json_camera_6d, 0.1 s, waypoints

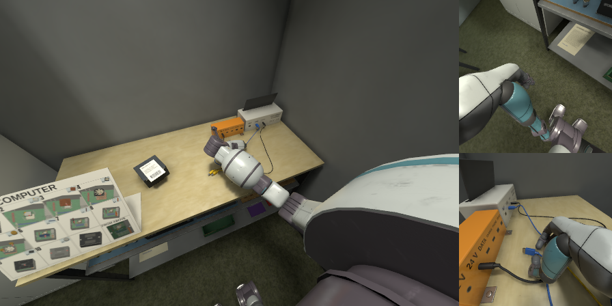R 33 -32 951, -5 12 99, 100 -6 6, 9, tips 25 38 133, 26 79 135, 9 54 93. L -233 668 539, 47 52 71, 88 -36 -32, 119, tips 21 14 152, 30 -130 154, 6 -130 154. Base. Head -31 49. Camera 1496, 0 -66 -75
{"right": {"position": [0.033, -0.032, 0.951], "rotation": [-0.065, -0.991, 0.115, 0.997, -0.059, 0.055], "gripper": 0.009, "thumb": [0.025, 0.038, 0.133], "index": [0.026, 0.079, 0.135], "middle": [0.009, 0.054, 0.093]}, "left": {"position": [-0.233, 0.668, 0.539], "rotation": [-0.087, -0.774, 0.627, 0.878, -0.357, -0.318], "gripper": 0.119, "thumb": [0.021, 0.014, 0.152], "index": [0.030, -0.130, 0.154], "middle": [0.006, -0.130, 0.154]}, "base": [0.000, 0.000, 0.000], "head": [-0.535, 0.856]}

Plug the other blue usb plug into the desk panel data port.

{"right": {"position": [0.033, -0.031, 0.952], "rotation": [-0.064, -0.991, 0.116, 0.997, -0.057, 0.060], "gripper": 0.006, "thumb": [0.024, 0.040, 0.133], "index": [0.026, 0.076, 0.135], "middle": [0.009, 0.054, 0.092]}, "left": {"position": [-0.233, 0.668, 0.540], "rotation": [-0.090, -0.776, 0.624, 0.882, -0.353, -0.313], "gripper": 0.119, "thumb": [0.021, 0.013, 0.152], "index": [0.030, -0.130, 0.154], "middle": [0.006, -0.130, 0.154]}, "base": [0.000, 0.000, 0.000], "head": [-0.531, 0.855]}
